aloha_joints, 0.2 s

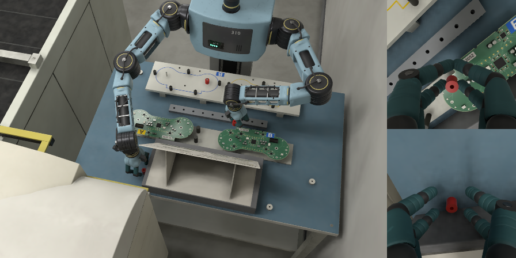R joints 76 32 -90 53 88 -76 -150, 600 -262 31, 0 6 -100, -99 16 1, 38, tips 19 -27 131, 19 27 131, -19 27 131, -19 -27 131. L joints 92 34 -104 121 94 -86 -44, 325 100 103, -16 13 -98, 63 77 0, 0, tips 19 8 127, 19 -3 125, -19 -14 130, -19 16 130. Torso joints 741. Base. Camera 1213 159 1526, -48 -14 -86, -23 97 -3
[1.614, 0.595, -1.818, 2.107, 1.639, -1.501, -0.761, 0.00, 0.019, 0.008, 0.127, 0.019, -0.003, 0.125, -0.019, -0.014, 0.130, -0.019, 0.016, 0.130, 1.334, 0.555, -1.577, 0.921, 1.540, -1.318, -2.617, 0.34, 0.019, -0.027, 0.131, 0.019, 0.027, 0.131, -0.019, 0.027, 0.131, -0.019, -0.027, 0.131, 0.741, 0.000, 0.000, 0.000]

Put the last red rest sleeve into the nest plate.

[1.614, 0.595, -1.818, 2.107, 1.639, -1.501, -0.761, 0.12, 0.019, 0.017, 0.130, 0.019, -0.015, 0.129, -0.019, -0.012, 0.129, -0.019, 0.013, 0.129, 1.301, 0.537, -1.577, 0.889, 1.529, -1.282, -2.629, 0.35, 0.019, -0.027, 0.131, 0.019, 0.028, 0.131, -0.019, 0.027, 0.131, -0.019, -0.028, 0.132, 0.741, 0.000, 0.000, 0.000]
